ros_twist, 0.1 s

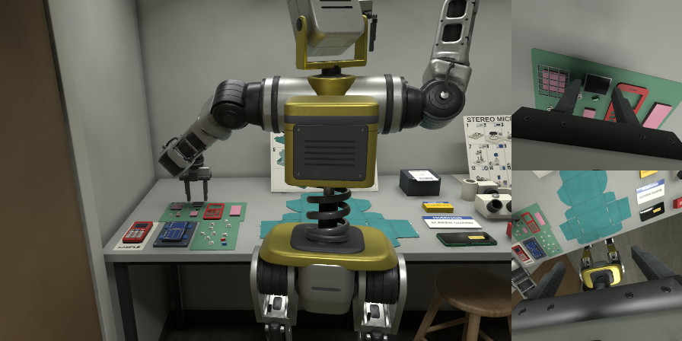R 338 -47 554, 0 0 -100, 0 -100 0, 110. L 468 472 36, 0 0 -100, 13 -99 0, 51. Base. Camera -869 4 589, 94 17 -31, 17 -98 -3

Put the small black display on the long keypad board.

right_twist: {linear: {x: 0.000, y: 0.000, z: 0.000}, angular: {x: 0.00, y: 0.00, z: 0.00}}
right_gripper: {position: 0.110}
left_twist: {linear: {x: 0.001, y: 0.000, z: -0.035}, angular: {x: 0.00, y: 0.00, z: 0.00}}
left_gripper: {position: 0.051}
cmd_vel: {linear: {x: 0.000, y: 0.000}, angular: {z: 0.00}}
